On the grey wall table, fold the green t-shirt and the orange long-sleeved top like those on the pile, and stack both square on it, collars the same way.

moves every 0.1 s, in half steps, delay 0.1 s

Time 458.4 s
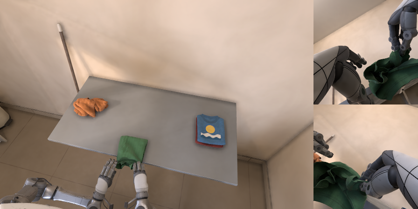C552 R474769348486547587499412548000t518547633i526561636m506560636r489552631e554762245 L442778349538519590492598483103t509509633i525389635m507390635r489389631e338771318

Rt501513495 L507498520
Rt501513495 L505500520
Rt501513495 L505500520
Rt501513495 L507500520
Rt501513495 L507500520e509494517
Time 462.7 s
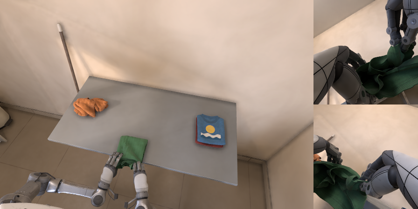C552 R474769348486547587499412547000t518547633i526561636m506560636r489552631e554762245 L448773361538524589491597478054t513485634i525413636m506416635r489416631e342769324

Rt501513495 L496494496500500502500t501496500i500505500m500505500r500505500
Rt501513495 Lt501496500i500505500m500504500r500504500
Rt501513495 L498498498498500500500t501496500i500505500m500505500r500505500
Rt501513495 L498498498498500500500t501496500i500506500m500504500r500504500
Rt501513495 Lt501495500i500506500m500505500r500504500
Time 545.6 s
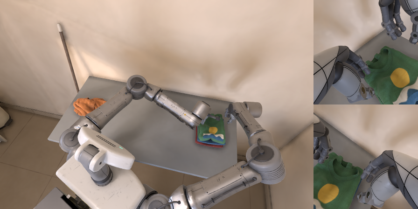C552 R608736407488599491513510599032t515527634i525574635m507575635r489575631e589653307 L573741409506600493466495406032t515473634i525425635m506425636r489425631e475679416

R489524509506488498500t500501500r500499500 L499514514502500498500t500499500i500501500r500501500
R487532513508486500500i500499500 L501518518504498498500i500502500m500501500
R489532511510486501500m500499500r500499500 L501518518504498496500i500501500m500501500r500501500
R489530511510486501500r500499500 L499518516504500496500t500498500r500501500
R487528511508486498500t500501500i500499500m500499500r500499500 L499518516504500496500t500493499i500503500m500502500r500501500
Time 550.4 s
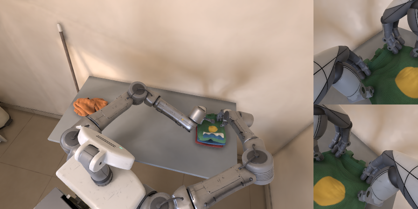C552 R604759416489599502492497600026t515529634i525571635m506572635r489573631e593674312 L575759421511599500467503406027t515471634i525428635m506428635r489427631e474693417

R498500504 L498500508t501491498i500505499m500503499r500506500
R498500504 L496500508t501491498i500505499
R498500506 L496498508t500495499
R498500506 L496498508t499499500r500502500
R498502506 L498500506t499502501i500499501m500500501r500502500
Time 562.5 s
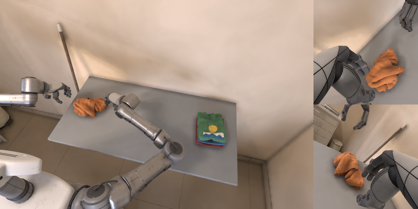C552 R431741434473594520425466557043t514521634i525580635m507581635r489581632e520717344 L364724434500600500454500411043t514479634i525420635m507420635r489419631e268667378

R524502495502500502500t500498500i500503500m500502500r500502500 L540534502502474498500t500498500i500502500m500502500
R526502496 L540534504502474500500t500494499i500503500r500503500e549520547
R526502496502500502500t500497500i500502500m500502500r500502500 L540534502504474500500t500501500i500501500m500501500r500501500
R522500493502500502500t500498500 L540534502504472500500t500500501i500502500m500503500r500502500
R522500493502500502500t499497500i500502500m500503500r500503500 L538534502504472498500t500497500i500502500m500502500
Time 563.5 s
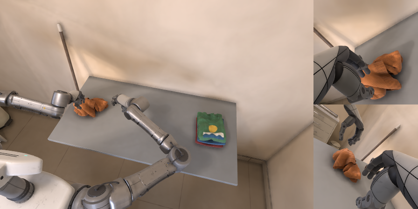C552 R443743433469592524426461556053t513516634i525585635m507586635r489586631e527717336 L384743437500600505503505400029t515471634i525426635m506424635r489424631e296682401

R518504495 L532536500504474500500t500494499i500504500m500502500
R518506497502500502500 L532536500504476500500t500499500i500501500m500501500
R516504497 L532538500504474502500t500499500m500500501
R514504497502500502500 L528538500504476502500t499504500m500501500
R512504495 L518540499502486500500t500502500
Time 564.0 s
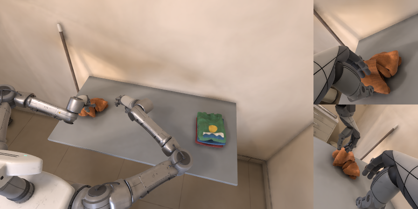C552 R448744432468591525427460555053t513516634i525585635m507586635r489586631e528718333 L392753438498600508525508403027t515470634i525427635m506425635r489426631e309688406

R508504496 L506544498t500502500
R502504496502500502500 L498546498m500501500e510526503
R502504496e500502498 L496542498
L498524498
L498508498
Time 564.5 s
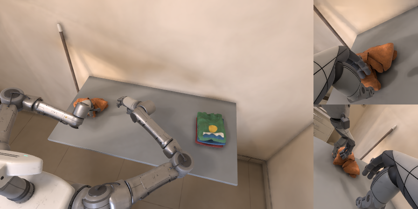C552 R450746432466591526428458555053t513516634i525585635m507586635r489586631e529718330 L393764438498600508528509404029t515472634i525427635m506427635r489426631e315695407

hold
L498498498
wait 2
R496498498
L500498500
R496498500
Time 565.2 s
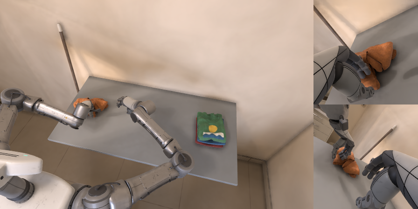C552 R450746432466591526428458555053t513516634i525585635m507586635r489586631e529718331 L393764438498600508528509404029t515472634i525427635m506427635r489426631e315696407

hold
hold
hold
L498506498
L498516498
L498520498498498500500
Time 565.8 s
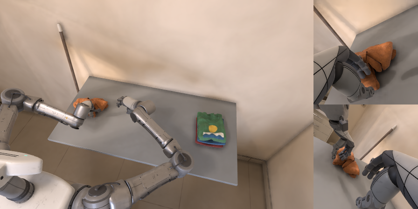C552 R450746432466591526428458555053t513516634i525585635m507586635r489586631e529719331 L393766438498600508528508404029t515472634i525427635m506427635r489426631e315697407

R498498498 L498520498
L500518498
L500516498
L498510498
Lr500501501
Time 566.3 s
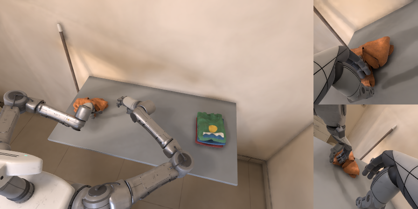C552 R450746432466591526428458555053t513516634i525585635m507586635r489586631e529719331 L394771438497600507529508405029t515472634i525427635m506427635r489426631e316700407

hold
L498500498
hold
L498500498498500498500
hold
L498500498
L498502498r499499499
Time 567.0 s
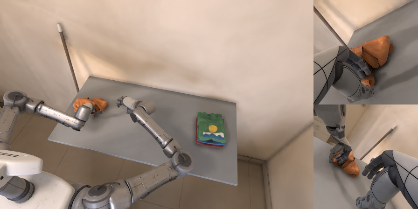C552 R450746432466591526428458555053t513516634i525585635m507586635r489586631e529719331 L394771438498600507529507405029t515472634i525427635m506427635r489427632e315700407

hold
hold
L498502498
hold
Lr500500501
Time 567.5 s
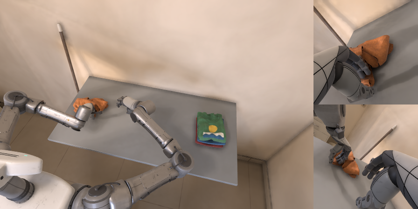C552 R450746432466591526428458555053t513516634i525585635m507586635r489586631e529719331 L394772438498600507529507405029t515472634i525427635m506427635r488426631e315700407

hold
L498502500r501500501
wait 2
Lm500499501r500499500
Lt500499500i500502500m500501500r500501500
Lt500497500r500504500
Lt500501500i500499500m500500501r500502500
L498502498t500499500i500501500m500500501
Lt500492498i500505499m500502499r500503500
L498502498t500499500i500501500m500502500r500501500
L498502500t500498500i500501500r500502500
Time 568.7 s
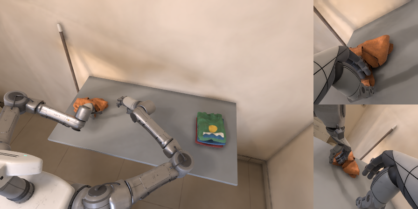C552 R450746432466591526428458555053t513516634i525585635m507586635r489586631e529719331 L394772438498600507529507405025t515469634i525429635m506428635r489429631e315701407

L498502500t500490498i499505499m500504500r500503500
Lt502479493i499511497m500506498r500504500
Lt502480493i499511497m500507498
Lt500488496i499508498r500504500
Lt499494499i499505499
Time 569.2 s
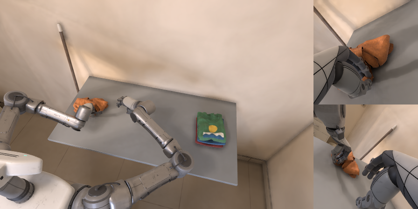C552 R450746432466591526428458555053t513516634i525585635m507586635r489586631e529719331 L393772438498600507529507405003t518454630i524437633m506434634r489434631e315701407

L498502498t500489496i499508497m500505499
Lt500490496i499509497m500505499r499503500
L498502500t500487494i499511496m500507498
Lt500487494
Lt501481491i498515494m499508497r500502500
Lt502479490i498516494
L498504500t502478489i498517493m499508497
Lt502477489i498518493m500508497r500501500
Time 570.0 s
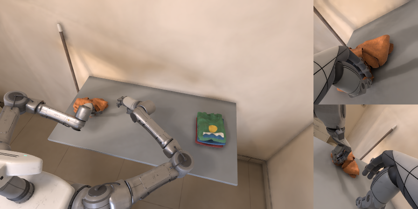C552 R450746432466591526428458555053t513516634i525585635m507586635r489586631e529719331 L393772438498600507529507405000t518453630i524437634m506437633r488439631e315701407

L498502500500500500500t502477488m500509497r500502500
Lt502476488
L498504500t502476488i497519492m500509497r500502500
Lt502475488m500509497
Lt502475487
L498502498t502475487i496519492m499510496r500501500
Lt502475487r500502500
Lt502475487
Lt503474487m500510496
Lt503474487i496520492
Lt503474487
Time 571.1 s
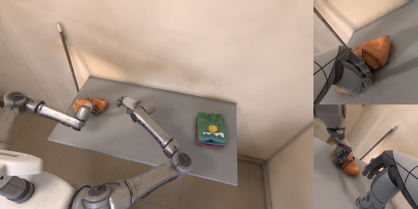C552 R450746432466591526428458555053t513516634i525585635m507586635r489586631e529719331 L393772439498600507529507405000t518453631i525438635m506439634r488443632e315701407

Lt503474487
Lt503474487i498521491m500510496r500501500
Lt503474487
Lt503474486i499522490r500502500
Lt503474486m499511495
Lt503474486i496521491
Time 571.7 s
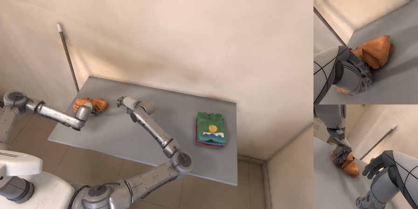C552 R450746432466591526428458555053t513516634i525585635m507586635r489586631e529719331 L393772439498600507529507405000t518452631i525438635m507439635r489443632e315701407

Lt502477488i493512495
Lt502478488i493513494
Lt502478488i497518491
L498498498t502478488r500501500
L496484500500502500500t502479488
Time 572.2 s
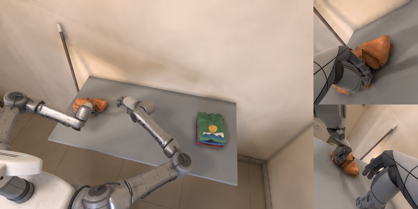C552 R450746432466591526428458555053t513516634i525585635m507586635r489586631e529719331 L393772439498600507529507405000t519447630i527442635m505440634r489445632e315701407

L496468502502504500500t502479488i492513494m501511495
L496458502502506500500t502480489
L496456500502506500500t502480489
L496456500504506500500t502480489i492515493
L496456502506506500500t502480489m499512495r500501500e494470502
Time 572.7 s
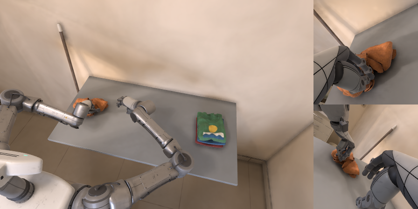C552 R449746432466591526428458555053t513516634i525585635m507586635r489586631e529719331 L393763439498600508525509403000t520445629i529444634m507440635r489446632e312695407

L496456504504508500500t502480488i493517492
L496456502504508500500t502480488
L496456502504508500500t502479488i494519491
L496456502506508500500t502479488i492516492
L496456502506508500500t502479488i491514493
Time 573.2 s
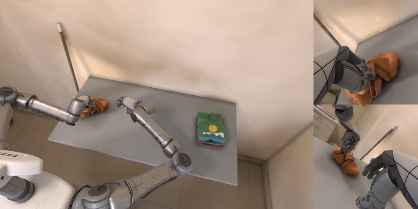C552 R450746432466591526428458555053t513516634i525585635m507586635r489586631e529719331 L392753440498599512519512403000t520445629i530445634m506440635r489447632e310689406

L496456502504506502500t502479489
L496456502504506502500t502479488i498522490e490470497
L496460502504506500500t502478488
L496476500t502478488m500512495
L498494498502502500500t502479488
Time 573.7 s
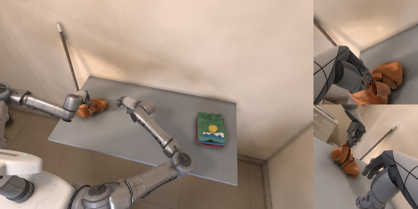C552 R450746432466591526428458555053t513516634i525585635m507586635r489586631e529718331 L391742442498599517512517402000t520446630i524439636m506441635r489447632e307682405

Lt502479488
Lt502478488i496522490m500512494r500501500
L498498498t502478488
Lt502478488
Lt502478488
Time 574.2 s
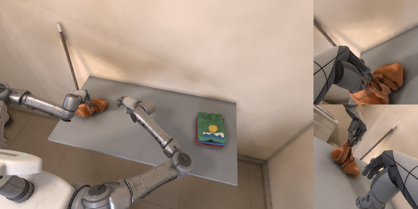C552 R449746432466591526428458555053t513516634i525585635m507586635r489586631e529718331 L391742442498598517511518402000t520445630i527441636m507441636r489448632e306682405

Lt502478488
Lt502478488
Lt502478488
Lt502478487
Lt502478487
Lt502478487
Lt502478487
R502492494500502500500 L498482498504504500500t502478487
R506484492502504502500 L498464500508508500500t502478487
R507478488 L496452500510508501500t502478487
R509478488502504502500 L496450498512508499500t502478487
